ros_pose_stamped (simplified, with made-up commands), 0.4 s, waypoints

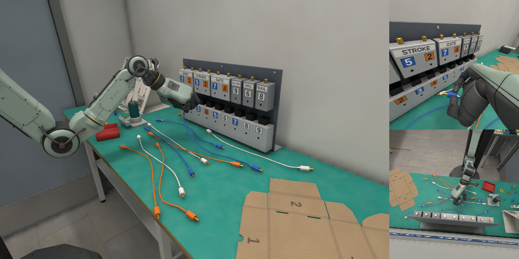R 707 191 887, 25 44 -86, 85 -52 -2, 1, tips 22 40 128, 26 68 131, 8 54 76, -14 52 67. Base. Camera 547 -690 1194, 19 89 -41, 97 -23 -5
pose: {position: {x: 0.7068, y: 0.1908, z: 0.8874}, orientation: {x: -0.843, y: -0.470, z: -0.223, w: 0.134}}
gripper: {position: 0.0012}
thumb: {thumb_x: 0.0224, thumb_y: 0.0404, thumb_z: 0.1284}
index: {index_x: 0.0256, index_y: 0.0679, index_z: 0.1306}
middle: {middle_x: 0.0081, middle_y: 0.0536, middle_z: 0.0760}
ring: {ring_x: -0.0137, ring_y: 0.0515, ring_z: 0.0672}
base: {forward: 0.0000, left: 0.0000, turn_left: 0.000}

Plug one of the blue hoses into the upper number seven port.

pose: {position: {x: 0.7466, y: 0.1634, z: 0.9221}, orientation: {x: -0.929, y: -0.271, z: -0.242, w: 0.071}}
gripper: {position: 0.0002}
thumb: {thumb_x: 0.0235, thumb_y: 0.0479, thumb_z: 0.1250}
index: {index_x: 0.0260, index_y: 0.0611, index_z: 0.1271}
middle: {middle_x: 0.0081, middle_y: 0.0536, middle_z: 0.0759}
ring: {ring_x: -0.0136, ring_y: 0.0512, ring_z: 0.0675}
base: {forward: -0.0002, left: 0.0000, turn_left: 0.000}
